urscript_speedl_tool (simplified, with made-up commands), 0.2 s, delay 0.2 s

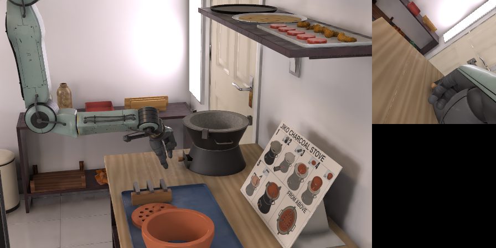R -74 754 1758, 28 95 11, 5 -13 99, 49, tips 20 22 149, 30 90 150, 8 91 150, -13 48 80. Base. Camera 860, 0 33 94, 100 0 0

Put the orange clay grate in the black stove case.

speedl(in_tool([-0.068, -0.186, -0.057, 0.10, -0.08, 0.71]), a=5)
rq_move(185)
set_thumb([0.000, 0.040, -0.010])
set_index([0.000, -0.011, -0.005])
set_middle([0.000, -0.015, -0.005])
set_ring([0.000, 0.002, -0.007])
set_base([0.000, 0.000, 0.00])
